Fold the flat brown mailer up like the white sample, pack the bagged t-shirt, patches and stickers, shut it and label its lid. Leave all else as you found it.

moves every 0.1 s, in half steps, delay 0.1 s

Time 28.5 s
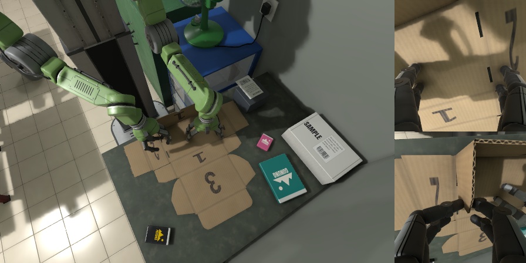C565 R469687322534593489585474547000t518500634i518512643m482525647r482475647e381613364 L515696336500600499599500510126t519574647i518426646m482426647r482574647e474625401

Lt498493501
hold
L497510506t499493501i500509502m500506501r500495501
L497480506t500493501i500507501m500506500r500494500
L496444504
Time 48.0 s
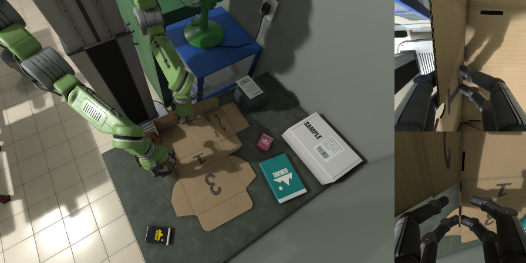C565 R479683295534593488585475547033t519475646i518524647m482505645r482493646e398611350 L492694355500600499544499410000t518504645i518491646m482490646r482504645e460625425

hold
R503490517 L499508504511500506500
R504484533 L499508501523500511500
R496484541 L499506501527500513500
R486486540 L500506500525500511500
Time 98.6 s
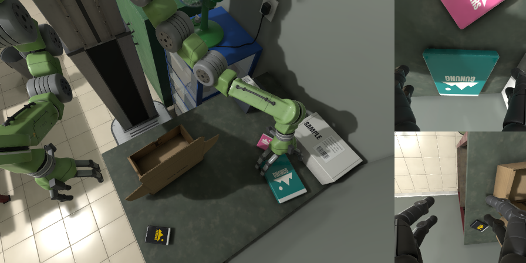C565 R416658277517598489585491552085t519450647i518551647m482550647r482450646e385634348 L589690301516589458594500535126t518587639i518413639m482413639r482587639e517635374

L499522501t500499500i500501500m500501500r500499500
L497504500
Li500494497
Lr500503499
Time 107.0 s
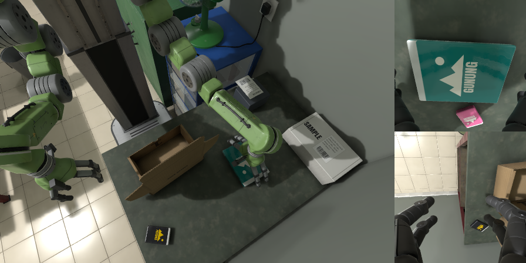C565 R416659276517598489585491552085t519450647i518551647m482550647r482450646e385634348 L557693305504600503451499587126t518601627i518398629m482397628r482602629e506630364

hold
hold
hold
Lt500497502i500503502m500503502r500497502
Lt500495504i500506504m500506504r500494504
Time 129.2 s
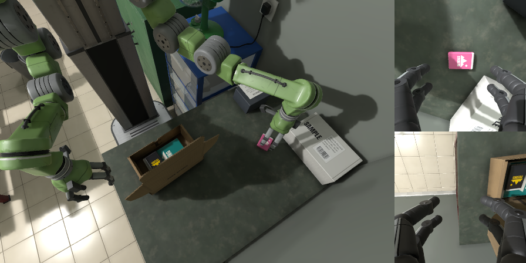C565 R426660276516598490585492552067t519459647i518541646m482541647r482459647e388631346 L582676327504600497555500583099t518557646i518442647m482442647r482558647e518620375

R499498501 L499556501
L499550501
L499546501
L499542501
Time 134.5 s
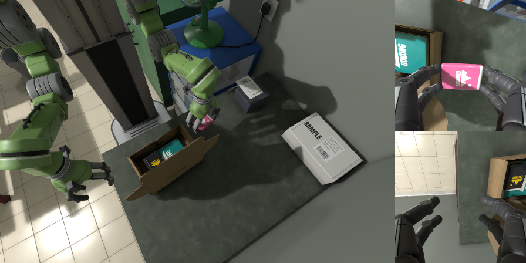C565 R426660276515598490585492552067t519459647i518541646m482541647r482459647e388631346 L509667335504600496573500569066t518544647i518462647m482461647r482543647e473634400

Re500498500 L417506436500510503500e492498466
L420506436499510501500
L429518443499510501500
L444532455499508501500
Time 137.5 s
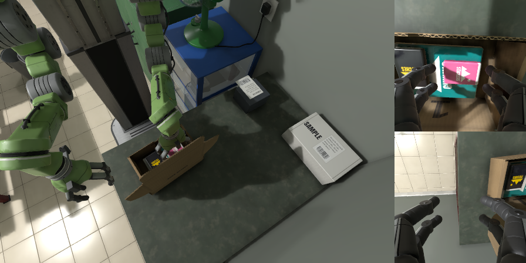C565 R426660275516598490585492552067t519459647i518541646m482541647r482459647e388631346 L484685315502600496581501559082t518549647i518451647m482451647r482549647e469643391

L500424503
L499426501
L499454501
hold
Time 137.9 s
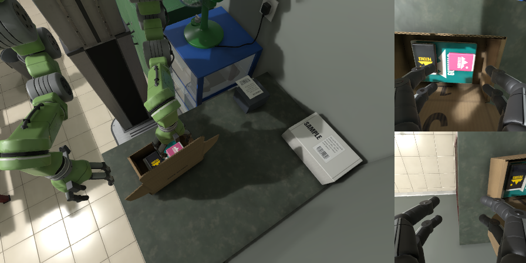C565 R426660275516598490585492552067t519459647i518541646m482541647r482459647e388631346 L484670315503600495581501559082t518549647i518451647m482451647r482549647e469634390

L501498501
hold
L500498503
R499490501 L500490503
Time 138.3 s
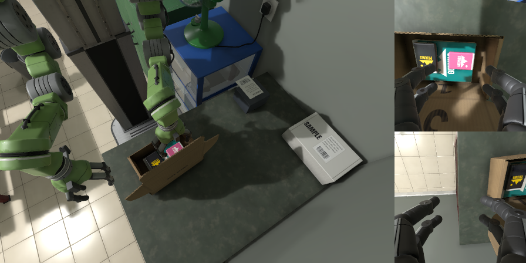C565 R426660275516598490585492552067t519459647i518541646m482541647r482459647e388631346 L484669315502600496581500559082t518549647i518451647m482451647r482549647e469633389

R499474501e504498490 L499476501e500482497
R500474503e503494492 L499474501e500482497
R500482503e503492497 L500484503e500488500
R500490503e500492500 L500490503e500492500
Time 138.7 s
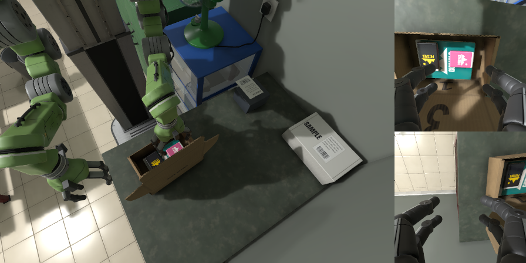C565 R426656275516598490585492552067t519459647i518541646m482541647r482459647e388630344 L484665315503600496581500559082t518549647i518451647m482451647r482549647e469630389

R499488501e500490500 L500490503e500490500
R499488501e500490500 L499488501e500490500
R500488503e500490500 L499488501e500490500
R500488503e500490500 L500488503e500490500
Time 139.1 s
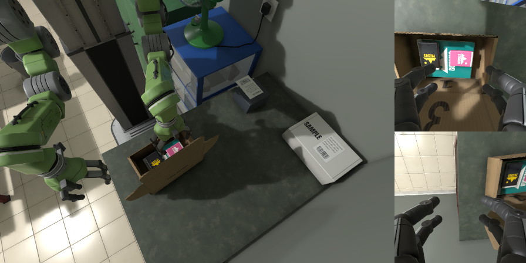C565 R425653275516598490585492552067t519459647i518541646m482541647r482459647e388628344 L484663315502600496581501559082t518549647i518451647m482451647r482549647e469628389

R500488503e500490500 L500488503e500488500
R499488501e500490500 L500488503e500488500
R499488501e500488500 L499486501e500490500
R500486503e500488500 L499486501e500490500
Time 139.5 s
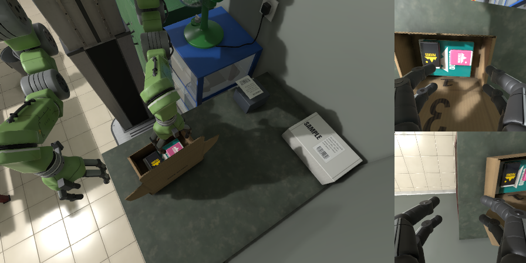C565 R425651275516598490585492552067t519459647i518541646m482541647r482459647e388626344 L484661315502600496581501559082t518549647i518451647m482451647r482549647e469625389

R500486503e500488500 L500486503e500488500
R501486501e500488500 L500488503e500488500
R499486501e500490500 L501488501e500488500
R500486503e500490500 L500488500e500488500
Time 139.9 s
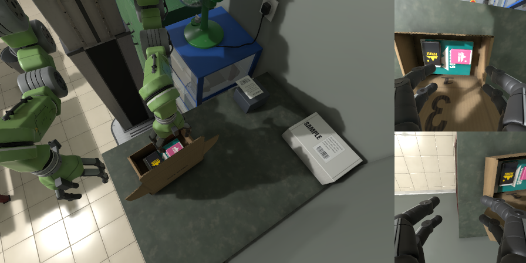C565 R426648275516598490585492552067t519459647i518541646m482541647r482459647e388623344 L484658315502600496581501559082t518549647i518451647m482451647r482549647e469623389

R500488503e500490500 L499486501e500488500
R500488503e500488500 L500486503e500490500
R499488501e500488500 L500488503e500490500
R499488501e500490500 L500488503e500490500
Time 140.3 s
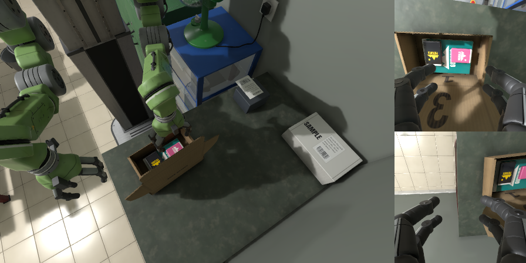C565 R426646276516598490585492552067t519459647i518541646m482541647r482459647e388620345 L484656315503600496581501559082t518549647i518451647m482451647r482549647e469620389

R500488503e500490500 L499488501e500490500
R500486503e500490500 L499488501e500490500
R500488503e500490500 L500488503e500490500
R499488501e500492500 L500488503e500490500
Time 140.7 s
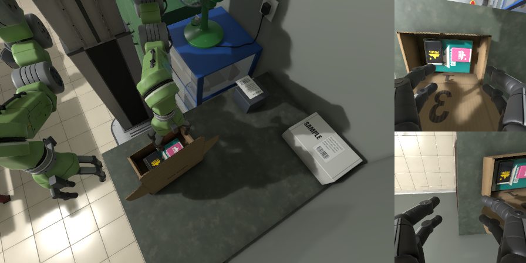C565 R426643276516598490585492552067t519459647i518541646m482541647r482459647e388618345 L484653315502600496581501559082t518549647i518451647m482451647r482549647e469618389

R499490501e500492500 L500490503e500490500
R500490503e500492500 L499490501e500492500
R500490503e500492500 L500490503e500492500
R501488501e501492499 L500490503e500492500
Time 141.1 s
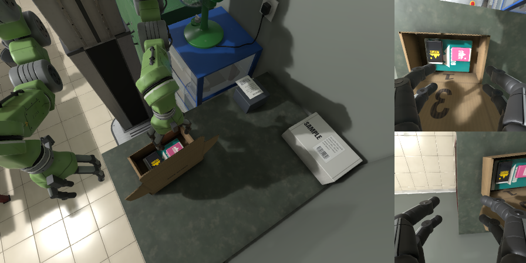C565 R425641276516598490585492552067t519459647i518541646m482541647r482459647e388616345 L484651315502600496581501559082t518549647i518451647m482451647r482549647e469616389

R499490501e500492500 L500490503e500492500
R499492501e500492500 L499490501e500492500
R500490503e500492500 L499490501e500492500
R500490503e500492500 L499492501e500492500
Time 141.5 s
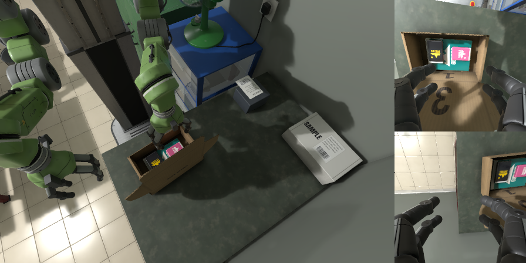C565 R425640275516598490585492552067t519459647i518541646m482541647r482459647e388614344 L484649315502600496581501559082t518549647i518451647m482451647r482549647e469614389

Re500494500 L501494501e500494500
hold
hold
hold
B500499500
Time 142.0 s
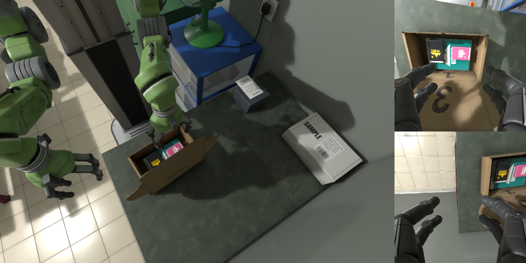C565 R425639275516598490585492552067t519459647i518541646m482541647r482459647e388613345 L484649315502600496581501559082t518549647i518451647m482451647r482549647e469612389

B497493501
B492482504
B486470506
R486498500500500497500 L486496500500500497500 B481458508
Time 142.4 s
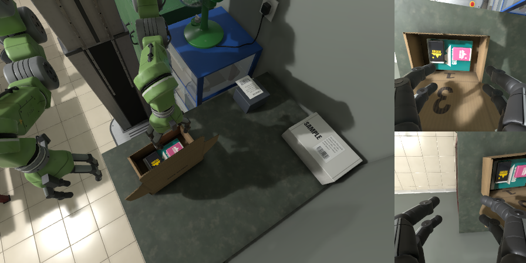C565 R424639275515598490585493552067t519459647i518541646m482541647r482459647e385613344 L483649315502600496580501560082t518549647i518451647m482451647r482549647e466612389

B478450510
B476445511
B475443511
B476445511
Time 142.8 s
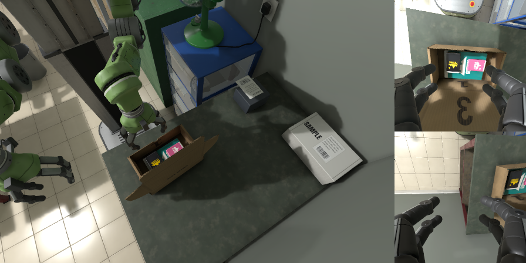C565 R403639273517598490583491555067t519459647i518541646m482541647r482459647e364613341 L461648314503600496579500562082t518549647i518451647m482451647r482549647e444612388

L506500503 B478450510
B482458509
B486468507
B491481504
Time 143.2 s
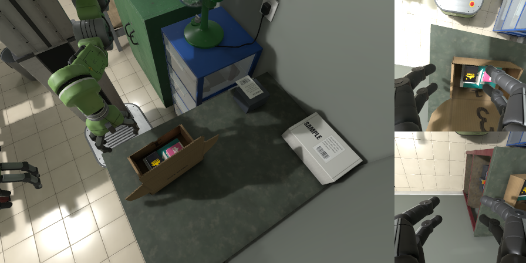C565 R384639269517598491581491557067t519459647i518541646m482541647r482459647e343613336 L440648313504600496577500564082t518549647i518451647m482451647r482549647e421613386

B497493501
hold
hold
hold
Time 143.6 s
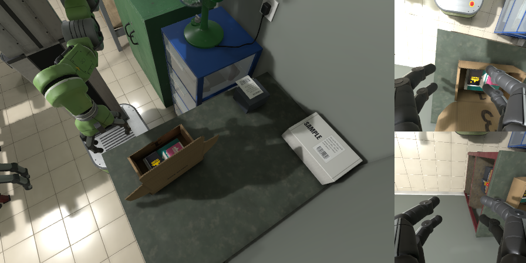C565 R380639269517598491581491558067t519459647i518541646m482541647r482459647e338613335 L435648313504600496576500565082t518549647i518451647m482451647r482549647e416613385

hold
hold
hold
R500498503
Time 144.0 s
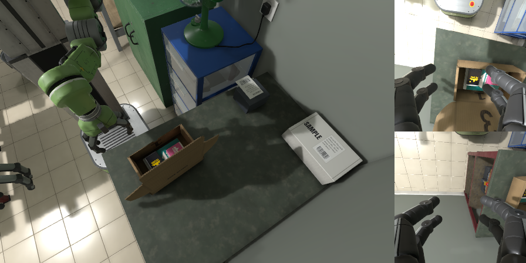C565 R380639269517598491581491558067t519459647i518541646m482541647r482459647e338613335 L436649312503600496576500565082t518549647i518451647m482451647r482549647e416612385

hold
hold
R540504517493484501500t500503500i500497500m500497500r500503500 L540510517492502500500t500496500i500503500m500503500r500497500
R576510531486468506500t500509500i500491500m500491500r500509500 L578522530484504499500t500490500i500509500m500509500r500492500
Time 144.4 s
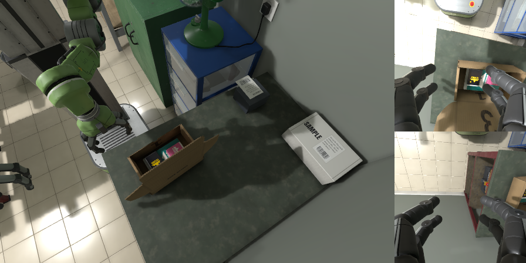C565 R380639269517598491581491558067t519459647i518541646m482541647r482459647e338613335 L436649312503600496576500565082t518549647i518451647m482451647r482549647e416612385

R592512538482460507500t500512500i500488500m500488500r500512500 L595528538482506499500t500488500i500512500m500512500r500489500
R593512540482460504500t500512500i500488500m500488500r500512500 L596528540482506499500i500512500m500512500r500488500
R593514537484460504500t500504499i500495499m500495499r500505499 L595528536482506499500t500490500i500512500m500512500r500488500
R592514536484460504500t500516495i500478494m500477493r500523493 L593528534482504499500t500489500i500512500m500512500r500488500
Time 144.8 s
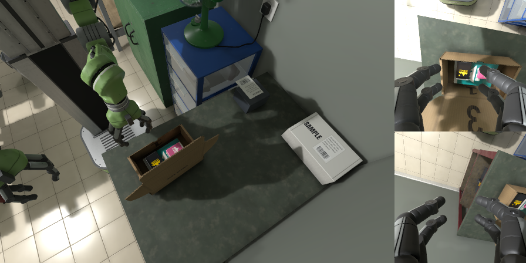C565 R398641275516597484563503578046t519470647i518531647m482531647r482469647e344619336 L454654319503599483579508561060t518538647i518462647m482462647r482539647e419622392

R589512536483462506500t500503500i500497500m500496500r500504500 L593526534482504499500t500495500i500503500m500503500r500496500
R589512536482462504500t500509498i500488498m500487497r500513497 L592526536483506497500t500490498i500515497m500515497r500485497
R592508536482460504500t500495502i500506503m500507503r500493503 L592528536483506497500t500498500i500502500m500502500r500497500
R590500534482460504500t500497501 L592526536482504496500t500495499i500507499m500507499r500492499
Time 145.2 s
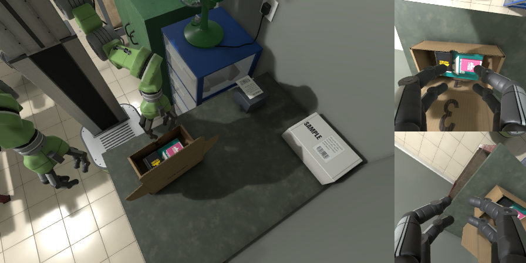C565 R419645282517596477537516591027t519478645i518521645m482520645r482480645e353623336 L475660326502595470581516556041t518529647i518471646m482471646r482529647e424628396

R589486533480460506500 L593526534480504497500t500484495i500521493m500521493r500479493
R586476530480460506500 L586524533483506497500t500497499i500504499m500504499r500495499
R585464526480460506500 L552514521490504499500t500503502i500495502m500495502r500505502
R583456524477462506500i500501500 L516504507t500509503i500487504r500513504
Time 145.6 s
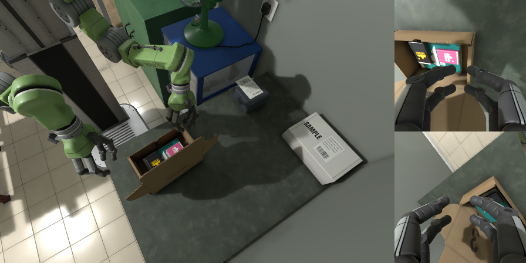C565 R439643289520593469508530595033t519475646i518524647m482524647r482476647e365622337 L495666333502591458583522551012t518516643i518488643m482488642r482512643e431632397

R579452523477462506500
R576452523477462506500 Le501516499
R579450523477462506500e531484506 Le503516497
R582452523477462506500
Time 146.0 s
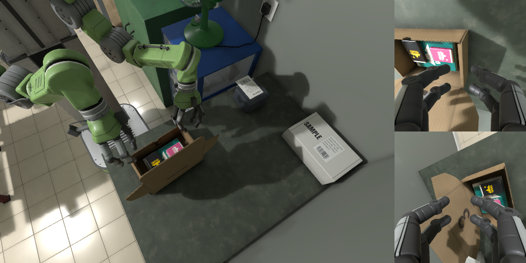C565 R457633294525588460479545587034t519475646i518525647m482525647r482475647e378617339 L498667333501590456584523550034t518525646i518475646m482475647r482525647e432632398

R581452521477462508500
R575452519479464507500
R544472513486478503500
hold
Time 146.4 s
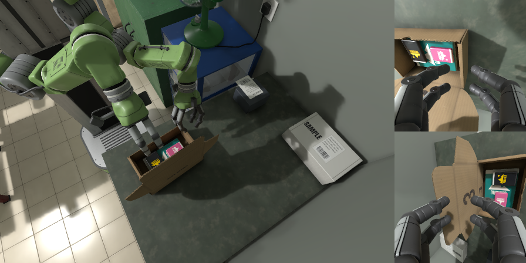C565 R476623298532583454454556569034t519475646i518525647m482525647r482475647e389609341 L498667333502590456584523550034t518525646i518475646m482475647r482525647e433634397

R496498499
hold
hold
hold
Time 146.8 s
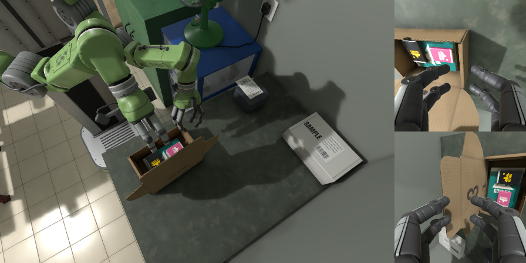C565 R478622298534582453451558566034t519475646i518525647m482525647r482475647e390608341 L497667333502590456584523550034t518525646i518475646m482475647r482525647e432634397

R510500482 L499520496e494496503
R524500462 L499542490
R530502453 L499552490
R528506452 L500550489
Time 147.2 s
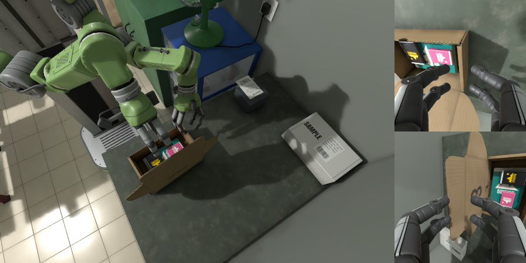C565 R480622294534582453452558566034t519475646i518525647m482525647r482475647e392605339 L498671332501590456584523550034t518525646i518475646m482475647r482525647e432633397

R524508459 L500548489
R518514470 L497546492
R507522484 L497528497
R497526500 L497506500
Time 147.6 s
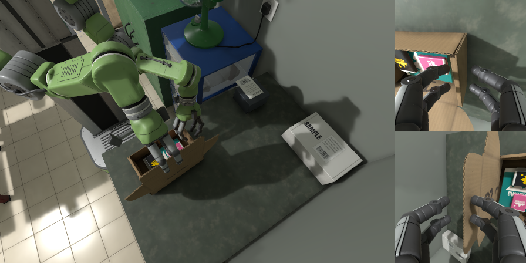C565 R486624285533582453451557566034t519475646i518525647m482525647r482475647e396601335 L498683330501590457584523550034t518525646i518475646m482475647r482525647e432636397

R493518504
hold
hold
hold
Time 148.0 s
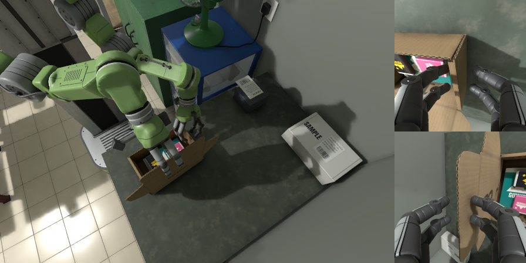C565 R486628285534582453452558566034t519475646i518525647m482525647r482475647e395603335 L498684330502590456584523550034t518525646i518475646m482475647r482525647e431637397

R493500507497500497500t500502500i500497500m500497500r500503500e491504506 Lt500498500i500502500m500503500r500497500e501486499
R489500514493500493500t500504500i500495500m500495500r500505500 Lt500496500i500505500m500505500r500495500
R486500517490500493500t500504500i500495500r500505500 Lt500496500m500506500
R483502517490500493500t500504500i500495500m500495500r500505500 Lt500496500i500505500m500506500r500495500
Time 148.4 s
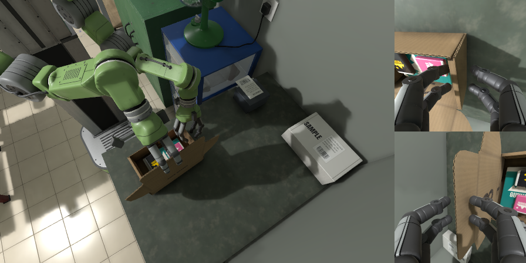C565 R486628287536579451453561564028t519478646i518522647m482522647r482478647e393605336 L498684330501590456584523550029t518522646i518478646m482478647r482522647e431635397

R486500514490500493500t500504500i500495500m500495500r500505500 Lt500496500i500505500m500506500r500495500
R487502516490500493500t500504500i500495500m500495500r500505500 Lt500496500i500505500m500506500r500495500
R487502516490502493500t500504500i500495500m500495500r500505500 Lt500496500i500505500m500506500r500495500
R486502514490502493500t500505500i500495500m500495500r500505500 Lt500496500i500505500m500506500r500495500
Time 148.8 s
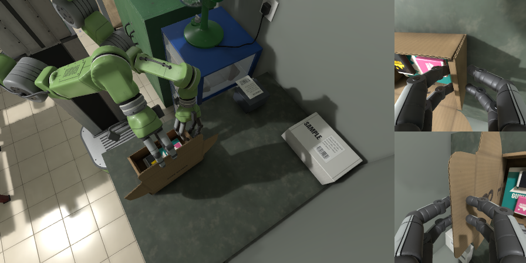C565 R483629290540573445457568559018t519482646i518517647m482516647r482484647e389612340 L498684330501590456584523550018t518517646i518483646m482485647r482517647e431635397

R487500516490500493500i500495500m500495500r500505500 Lt500496500i500505500m500501499r500495500
R486500517492500494500t499500500i500495500m500495500r500505500 Lt500496500i500505500m500500499r500495500
R486500517492500494500t500498500i500495500m500495500r500505500 Lt500496500i500505500r500495500
R486502517489500491500i500495500m500495500r500501500 Lt500496500i500500499r500495500
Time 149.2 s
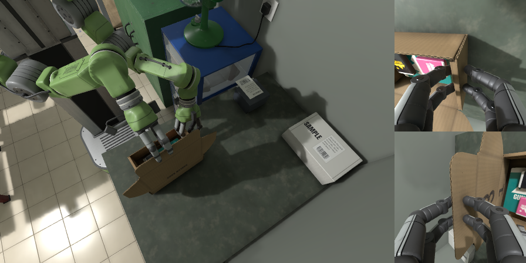C565 R481629293543568440460574555011t518485647i518512647m482511647r482488647e385617343 L498684330501590456584523550010t518513646i518487647m482486647r482511647e431635397

R484506518484500487500i500499500m500494500 Lt500498500i500499499r500500499
R483512520479500484500t500503499i500496498m500496498r500506497 Lt500497499i500508497m500506498r500493497
R482518521479500484500t500508497i500490495m500491495r500514494 Lt500493497i500516494m500513495r500488494
R483526520482500487500t500513496i500485493m500486493r500521491 Lt500490495i500520492m500517493r500483492
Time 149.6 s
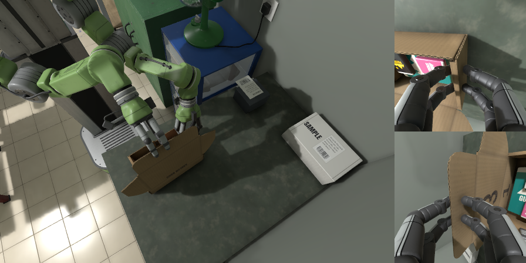C565 R478630297549555432468583545009t518483647i518509646m482508647r482486648e378624348 L498684330501590456584523550007t518511646i518487646m482486646r482510646e431635397

R484536516483500489500t500513496i500485493m500486493r500521491
R489546511484500490500t500511496r500521491 Li500517493
R494556503484500490500i500489495m500490495 Lm500514494
R500560494486500491500i500493497m500493497r500520491
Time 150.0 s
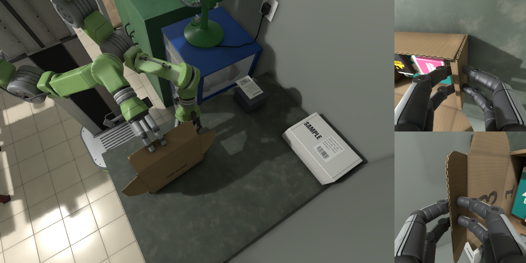C565 R476635300553542426476591534000t518488646i518502643m482502643r482488647e370632351 L498684330502590456584523550005t518510646i518489646m482488646r482510646e431635397

R504564487487500493500m500494498 L500498500500502500500
R507552484487500493500
R504534490i500490495m500491495
R499518496497500500500t500506498i500488494m500488494
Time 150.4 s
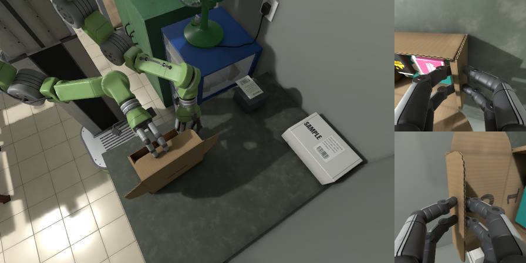C565 R477644298556531423482595525000t518490645i518506645m482506646r482489646e366636352 L498684330501590457584523549005t518510646i518489647m482488646r482509646e432635397

hold
hold
R496496499513500510500t500504498i500490495m500490495r500514494 Lt500493497i500513495m500511496r500488495
R494478500524500518500t500501499i500497498m500497498r500505498 Lt500498499i500505499m500504499r500496499
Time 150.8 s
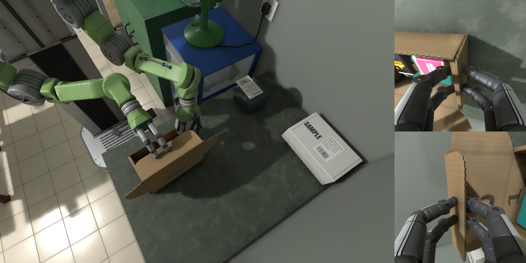C565 R477645298556530423483595525000t518490645i518506645m482506646r482489646e366636352 L498684330501590456584523549005t518510646i518489647m482488646r482509646e432635397

R496468499527500521500t500499500i500501500m500501500r500499500 L497496500t500501500i500499500m500499500r500501500
R499464496527500521500t500499500i500502500m500502500r500498500 L496492501t500501500m500499500r500501500
R503462492527500521500t500498500i500502500m500502500r500498500 L497470506t500502500i500498500m500498500r500502500
R501458493525500520500t500497500i500503500m500503500r500497500 L499446510t500502499i500498499m500498499r500502499
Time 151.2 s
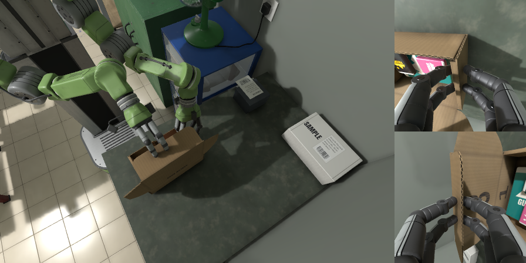C565 R477639298550552431470585542003t518488645i518507645m482507646r482488646e371631350 L498683330501590457584523549009t518512646i518487647m482486647r482511647e431635397

R486454511524500518500t500494500i500508500m500508500r500494500 L504430513500510497500t500506500i500494499m500495500r500507500
R465454527523500517500t500488501i500516501m500516501r500489500 L511426517501522493500t500511500i500488499m500489500r500512500
R442462510524502516500t500489501i500515501m500515501r500490500 L525422520504538487500t500511501i500489500r500512501
R425472479528504517500t500493501i500511501m500511501 L535424518506554483500i500493500r500508500
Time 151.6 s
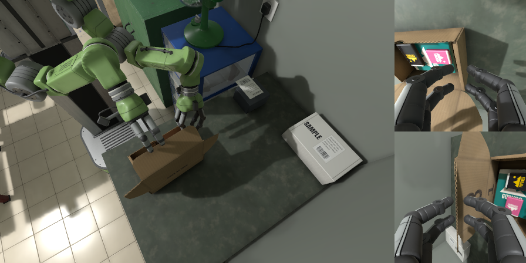C565 R473630301542569442459572556021t518479645i518517646m482517646r482480646e378622348 L500668333500590457590519540025t518520646i518479646m482480646r482519646e434631397

R420482450528504517500t500498501 L542428517506560480500
R420494433528502517500 L544430513506562480500
R427504421532500513500i500501500m500501500r500499500 L542436503504562482500
R441516412535496507500i500501500m500501500 L542446492500560483500
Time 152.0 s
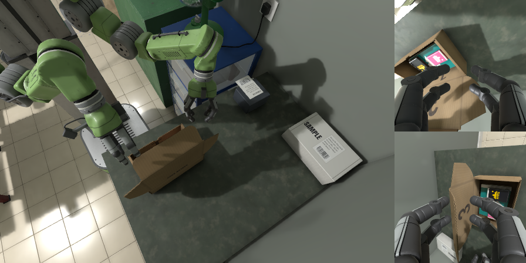C565 R456628291533584458452554570033t518475646i518524646m482524647r482475646e375618340 L510653336495592462600504497034t518525647i518475646m482475646r482525646e446622393

R462530408541490499500 L542458477497560483500
R482542405545484492500 L543466466494562483500
R493548402547482487500 L541474453490562484500
R497546409544484487500 L543480446489560486500
